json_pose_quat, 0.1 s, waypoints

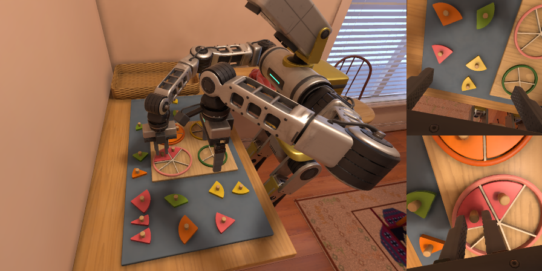R 529 40 901, 0 0 -100, -100 -3 0, 22. L 400 238 1076, 0 0 -100, 0 -100 0, 110. Base. Camera 531 640 1497, -19 -73 -66, -97 22 4
{"right": {"position": [0.529, 0.040, 0.901], "rotation": [0.000, -0.716, 0.698, 0.000], "gripper": 0.022}, "left": {"position": [0.400, 0.238, 1.076], "rotation": [0.000, 1.000, 0.000, 0.000], "gripper": 0.110}, "base": [0.000, 0.000, 0.000]}

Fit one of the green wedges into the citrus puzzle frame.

{"right": {"position": [0.532, 0.031, 0.918], "rotation": [0.000, -0.716, 0.699, 0.001]}}
